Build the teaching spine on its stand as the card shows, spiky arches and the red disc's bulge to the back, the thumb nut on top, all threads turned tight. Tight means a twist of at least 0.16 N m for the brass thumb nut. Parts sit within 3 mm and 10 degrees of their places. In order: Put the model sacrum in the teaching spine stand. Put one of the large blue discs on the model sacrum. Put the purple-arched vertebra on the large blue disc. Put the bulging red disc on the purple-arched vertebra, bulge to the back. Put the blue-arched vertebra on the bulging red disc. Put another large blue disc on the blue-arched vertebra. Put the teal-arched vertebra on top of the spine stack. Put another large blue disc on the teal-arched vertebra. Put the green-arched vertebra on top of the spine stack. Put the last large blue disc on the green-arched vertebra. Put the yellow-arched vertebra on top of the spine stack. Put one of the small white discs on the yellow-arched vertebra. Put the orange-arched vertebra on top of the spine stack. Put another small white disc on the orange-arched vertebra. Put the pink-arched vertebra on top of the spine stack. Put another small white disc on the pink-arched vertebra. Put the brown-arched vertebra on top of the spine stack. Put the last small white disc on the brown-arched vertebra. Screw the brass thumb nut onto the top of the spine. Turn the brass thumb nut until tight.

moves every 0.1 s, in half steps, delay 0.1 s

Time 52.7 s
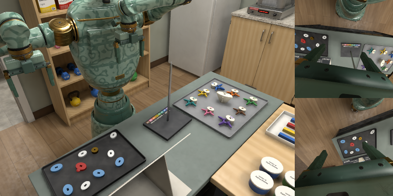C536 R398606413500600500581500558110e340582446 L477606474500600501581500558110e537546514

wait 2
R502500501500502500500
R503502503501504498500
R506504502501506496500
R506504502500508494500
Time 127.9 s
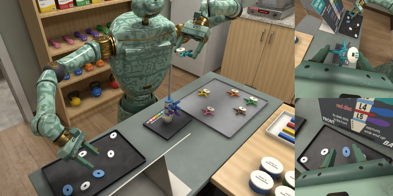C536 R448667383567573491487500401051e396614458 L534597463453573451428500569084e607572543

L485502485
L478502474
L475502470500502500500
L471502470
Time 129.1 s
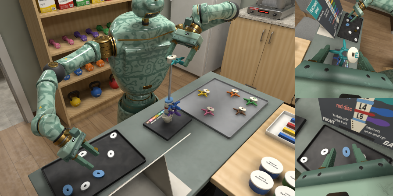C536 R448667383567573491487500401051e396614458 L523601451452573452429500570084e598571531

L500510500
hold
L501502503
hold
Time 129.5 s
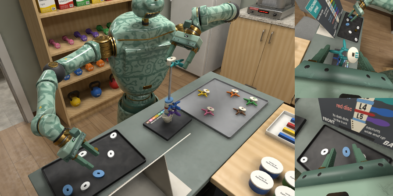C536 R448667383567573491487500401051e396614458 L523602451452573452429500570084e598571531

hold
R502514501 L501506503
R506532501500498500500 L501518503500502500500
R509548500500496500500 L500536500
R509554500500496500500 L500552500
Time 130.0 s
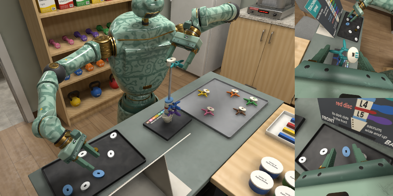C536 R449671383567573492488500401051e398616457 L523605451452573452429500571084e599573531

R509554500500496500500 L500570500
R509548500 L501586503
R504536500 L499596502e512530491
R503526499 L499602502e506530485
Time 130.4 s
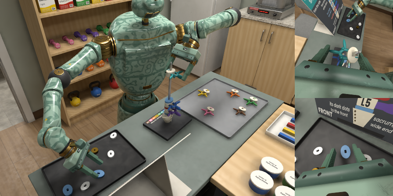C536 R451682383568573493490500401051e402622456 L524621451452573452429500571084e602579528

R502512501498498499500 L499598502
R502504501498498499475 L499592502
R499502502500500500500 L499576502
L499558502
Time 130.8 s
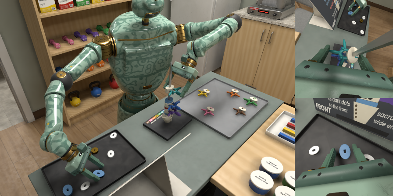C536 R451685383568573493491500400033e402623455 L523642451452573452429499571084e603586525

L500536500
L500522500
L500508500
R500500500500500500490 L499504502
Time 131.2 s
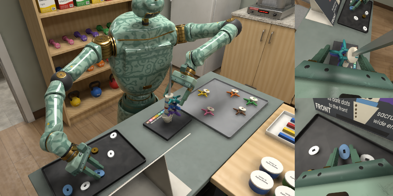C536 R451685383568573493490500400033e402623455 L523649451452573452429499571084e603589524

R500500500
hold
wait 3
L500504500500500500518
hold
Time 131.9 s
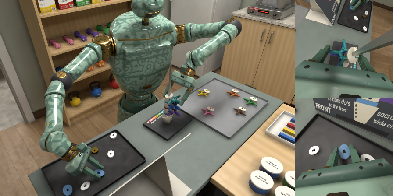C536 R451685383568573493490500400033e402623455 L523649451451573452429499571089e603589524

hold
hold
R501490503 L505490507
R503472504 L514478517
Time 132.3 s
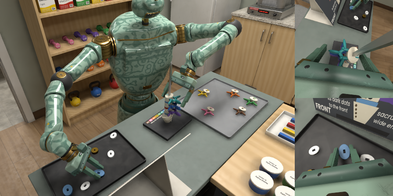C536 R451685383568573493490500400033e402623455 L524649451452573452429499571102e603589524

R511448513500496500500 L525464525498500499500
R524432527500490500500 L536454531497502501500
R539424542500486500500 L548454537496506503500
R552422556500480500500 L564462542495510504500
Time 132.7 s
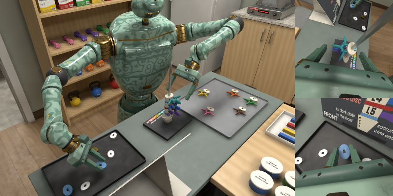C536 R456672388568573497496499400033e397616458 L531640457450572452431500572102e610587534

R560420565503476499500 L581474544494514506460
R565418572503474499500e494458503 L595486547495516509460
R569418574501472498500 L603498549495518509477
R571416575501472498500 L607508549496518507500
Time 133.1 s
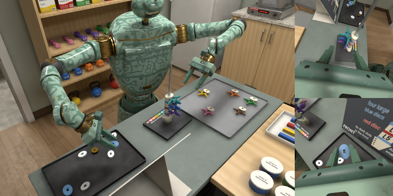C536 R469655402567573509514499401033e394608459 L550637467441567454438500579062e621597553

R571416575502472501500 L610516549498516504500
R569416574502472501500 L610522549500514500500e514530574
R567414573501472498500 L608526548501510498500e508520568
R567412573501472498500 L607532547504508497500
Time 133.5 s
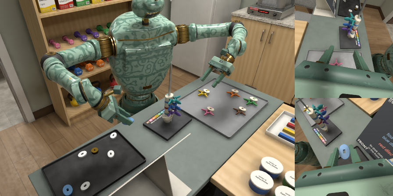C536 R483638417564574522533500406033e398601458 L573641476436566459446500584061e625604570

R567414573501472498500 L608538545505506496500
R567414573501470498500 L609540543506502494500
R565414574501470498500 L610542541504500493500
R563412573500472500500e556450494 L608542540504500493500
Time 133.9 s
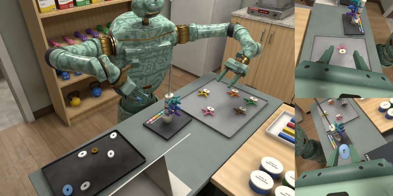C536 R497620433558573535552500415033e407593456 L595649485438569462448500586061e625608579

R564414571500472500500 L609544539506498494500
R563416568501472498500 L609544539506496494500
R554426559501476498500 L609544539505496496500
R546438550501480498500 L609542539503496495500
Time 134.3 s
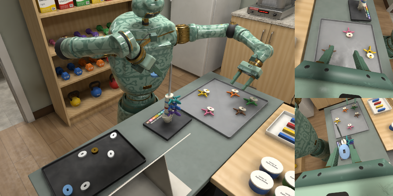C536 R510603446550573546567500426033e420583455 L618658493441571463447500584061e625611581

R531456535501486498500 L608538536503494495500e502500483
R514480517 L606536535502494496500
L594530528501494498500
L580526525
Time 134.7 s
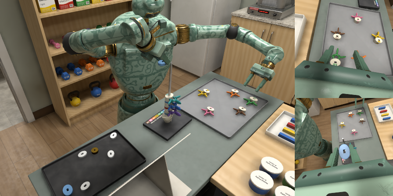C536 R514597451548573549572500431033e425580455 L640665500443573461443500582061e626612576

L555516516501496498500
L527508508
R499498502
hold
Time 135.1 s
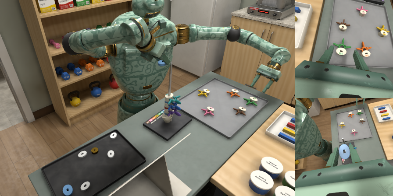C536 R514597451548573549572500430033e425580455 L647667502445573460442500581061e626613572

hold
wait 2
R499498502 L498498499
hold
hold
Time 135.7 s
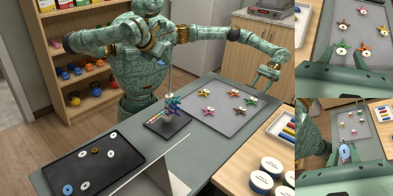C536 R514597451548573549572500430033e425580455 L647667501445573460442500581061e626613572

hold
R508500511
R520500522500498500500
R528500531
R531500535500498500500
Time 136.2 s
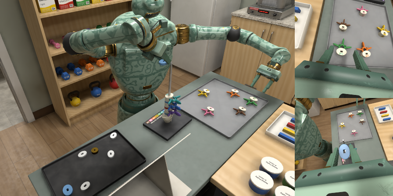C536 R516597454547573550572500431033e427580455 L647667501445573460442500581061e626613572

R527500533500498500500
R524500527
R514504517e509496500
R505510507e497500501
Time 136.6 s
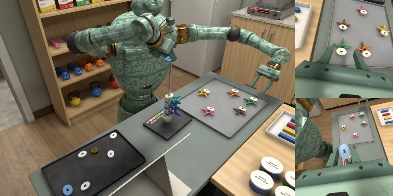C536 R522598460546573550573500432033e430579455 L647667501445573460442500581061e626613572

R500512504e496504498
R502512505e498502499
R501510503e496506498
R499510502e500508496
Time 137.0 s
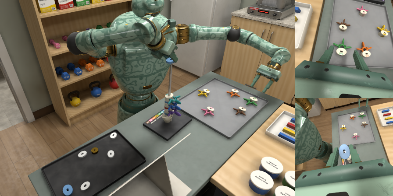C536 R523600461547573550573500432033e430580454 L647667501445573460442500581061e626613572

R499512502e501502498
Re500500500
hold
hold
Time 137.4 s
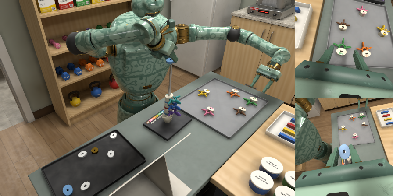C536 R523600461548572550573499432033e429580454 L647667501445573460442500581061e626613572

R500502500
R500496500
R501494498
R501494498
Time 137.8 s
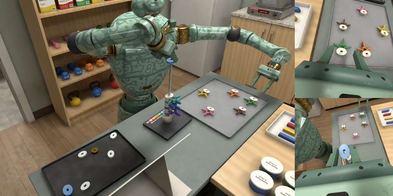C536 R523600460547573550573500432033e430579455 L647667501445573460442500581061e626613572

R500500500
R500506500
R500508500
R499506502
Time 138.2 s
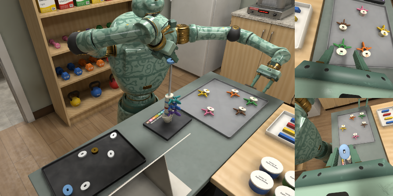C536 R523601460547573550573500432033e430580454 L647667501445573460442500581061e626613572

R499504502
hold
hold
R499510502 L495514497
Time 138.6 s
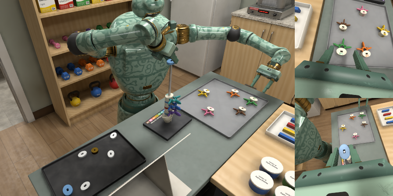C536 R523601460547573550573500432033e430580454 L647667501445573460442500581061e626613572

R499522502 L489532492
R497540501 L486544488
R498558499 L488546489500498500500
R500584500 L490544493
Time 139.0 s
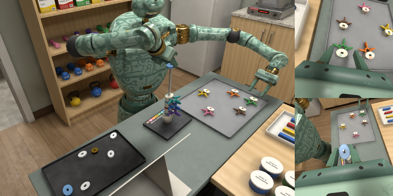C536 R523609460547573550573500432033e428584453 L645675499445573460442500581061e626616571

R500598500 L493540496
R500606500 L496530498
R500604500e492542489 L498522499
R498592499 L498514499
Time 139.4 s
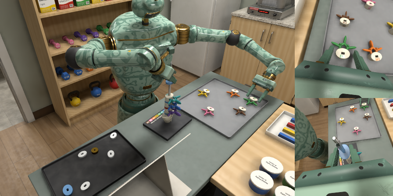C536 R523631460547573551573500432033e426594450 L644683498445573460441500581061e625619569

R498572499 L500506500500500500475
R500548500499500502500
R500528500
R500512500
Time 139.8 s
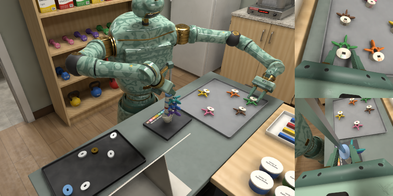C536 R523642460546573550573500432033e426599449 L644683498445573460441500581043e625619569

R500506500
hold
L500500500500500500490
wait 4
R500504500499500502518
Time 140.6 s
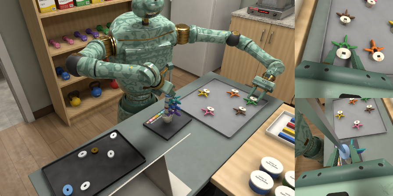C536 R523642460547573550573500432033e426600449 L644683498445573460441500581043e625619569

hold
hold
hold
R493490496 L498490499
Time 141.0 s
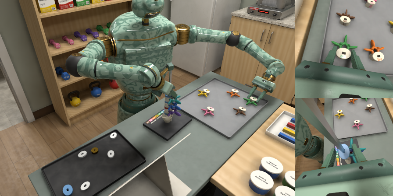C536 R523643460546573550573500432051e426600449 L644683498445573460441500581043e625619569

R484476487 L496472498500498500500
R475462475500502500500 L486454492500494500500
R465454467500504500500 L472442485500490500500e500468538
R453456456500510500500 L453438474499482502500
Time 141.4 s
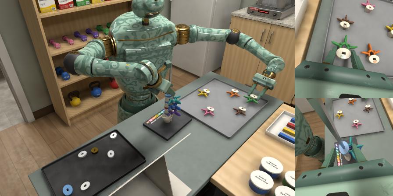C536 R518636456547573549572500431051e422597450 L641676496447573458438500578043e626615574

R442464443500520500500 L434436462496474503500
R432480433500530500500 L422436455496468503500
R421494423499540502500 L416434450497464501500
R416506416499546502500e423506529 L411434449497462501500
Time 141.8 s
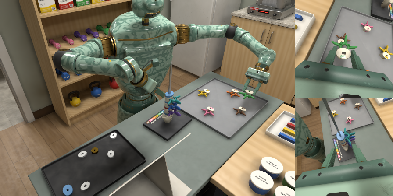C536 R505632442556574538557500418051e409597454 L626663487457572446422500563043e625612585

R415514413498548504500e432506529 L409434450497462501500
R416520411498548504500e439512528 L410434451496462503500
R418528412498546504500e450512525 L410434451497462501500
R419532410500546504500e457512524 L409434453499460502500
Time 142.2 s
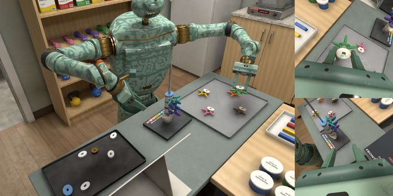C536 R487636423564575517525500403051e396599460 L607649477473572436408501539043e625609585

R421534411499548506500e467516519 L409432457499460502500
R420538413499548506500e470520518 L410432460499460502500
R419542415500548504500e473520517 L410432460499460502500
R418544417498550504500e479514514 L410432460499458502500e481430401
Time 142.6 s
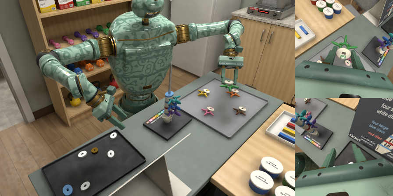C536 R471644404563577495491501400051e389603464 L588635469492572431401500512043e625600572

R417546418499550502500 L409430462497458501500e470420392
R415546422499550502500 L407428465497458501500e450408386
R414548424499552502500 L406432467499458502500
R412546427498552499500 L405432469501458503500
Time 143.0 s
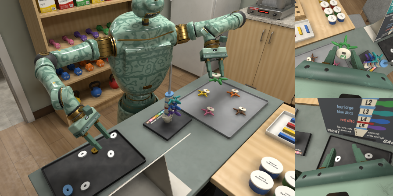C536 R453653387556578472455500410051e386605466 L568621461513571431402500481043e615582548

R409550432496552498500 L405434473502458501500
R407548433495552497500 L403432477502456501500
R410544440495550497500 L403432481500456500500
R419538449493546496500 L406436485500458500500
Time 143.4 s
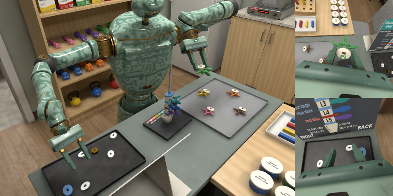C536 R434664373544576452426500433051e384610467 L548607456534572440413500451043e590564530

R432532458493538496500 L407440486502460501500
R454524472495526497500 L414446490501464503500
R480510487 L428456495501470503500
R496500498 L451470498500480500500
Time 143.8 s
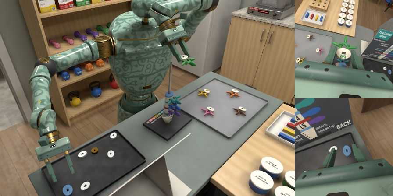C536 R423669367535573442414501448051e384612467 L530596454548573452429500429043e563555523

L478486502
hold
L502498501
hold
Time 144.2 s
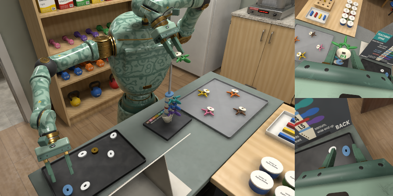C536 R424669367535573442414500448051e384612467 L528594454550573454432500427043e558554523

hold
L490502506
L481506510
L474508513
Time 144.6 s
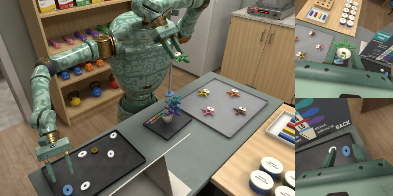C536 R424669367535573442414500448051e384612467 L526595454550573453432500427043e557554522

L476508514
L486510508
L496510503
L500512500
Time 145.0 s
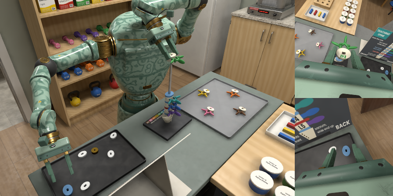C536 R424669367535573442414500448051e384612467 L522597456550573453432500427043e555554522

L500512500
L499510502
L499510502
hold
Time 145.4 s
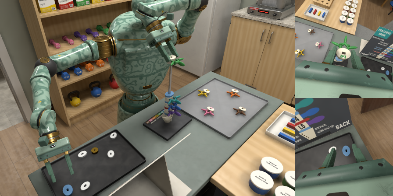C536 R424669367535573442414500448051e384612467 L522599456550573453432500427043e556555521

hold
hold
R501512498500500500493 L499508502
R503528495 L499520502
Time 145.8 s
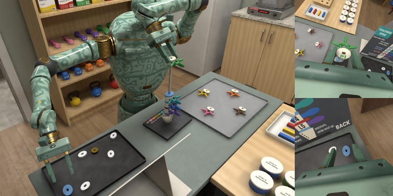C536 R424670366535573442414500448044e384612467 L522600456550573453432500427043e556556520

R505542491500498500500 L499540502
R505548491 L499556502
R504548493497496501500 L497582501
R504542493 L497594501
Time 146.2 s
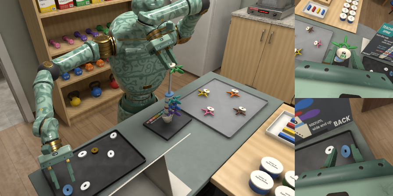C536 R425680365536573442415500447044e388617464 L522612456550573453432500427043e558560516

R503530495 L497598501
R502522496 L497598501
R498512499500500500500 L497582501
R499504502500500500483 L497564501501500503500
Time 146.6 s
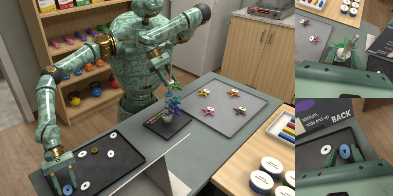C536 R425685364537573442416500446044e390620463 L522632456551573454432500427043e558570509

L497540501
R500500500 L497526501
L497512501
hold
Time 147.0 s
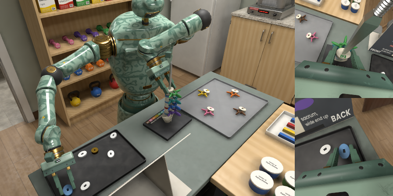C536 R425685364537573442416500446033e390620462 L523638456550573453432500427043e558573507

R499500502500500500490
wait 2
L497502501500500500518
hold
R500500500
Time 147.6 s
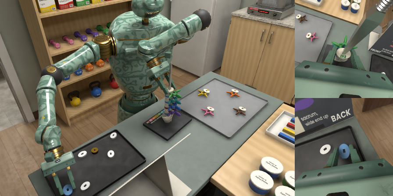C536 R425685364537573442416500446033e390620463 L522639456551573453432500427061e558573507

hold
R502490501 L494490506
R504472505500498500500 L485476515
R514452512501492498500 L475460525502502501500
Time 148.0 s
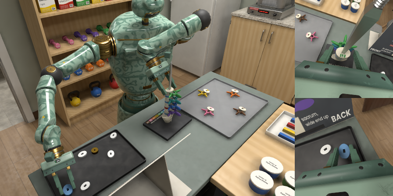C536 R426683364537573442416500446033e389619463 L521637457550573454432500427061e557572507

R528440524502484501500 L467450535503504504500
R550436538502476501500e481464515 L469452540505512507500
R569436553502468501500 L478456545510522510500
R582436563503460499500 L498468545515534510500
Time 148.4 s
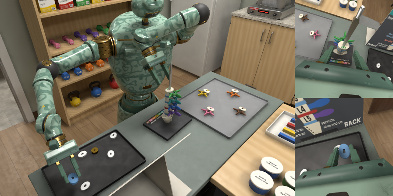C536 R435671371545574449426499433033e385612466 L515627465542577453426500433061e559567511

R587434570503454499500 L523478545518546512500
R590436574502454501500 L554492539517554511500
R590434574502454501500 L581500531514558508500
R589434576502454501500 L601510523510560503500
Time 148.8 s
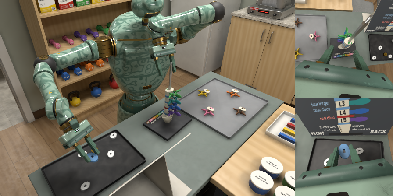C536 R453657386558575466450499413033e384609467 L524625473518585451406500465061e584570519

R586432576502454501500 L611516517507560499500
R585432578503454499500e518472487 L613524514503560499500
R583432577501452498500 L610530515498562499500
R582430579501452498500 L606538519496562498500
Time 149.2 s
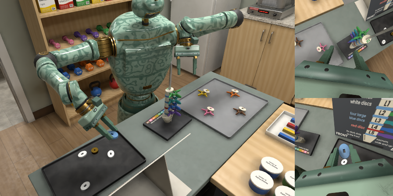C536 R470643402565575487481500402033e387604465 L548630476495586449400499510061e613585541

R580430580500454500500 L599544527496560500500
R577426581500454500500 L593552539493560501500
R577426581501452498500 L583558552492560502500
R574426581501452498500e552460476 L573562567491556504500
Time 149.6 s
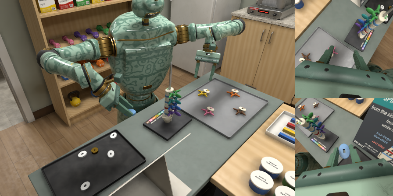C536 R486629418565575509514499401033e395598461 L567640483471583453414500551061e625603568

R572426580501452498500e557458479 L562566579493552505500
R572424580501454498500e563458480 L551566590492548507500
R571424579502454496500e572458480 L540566597493544508500
R567424578502454496500 L534564601493538508500
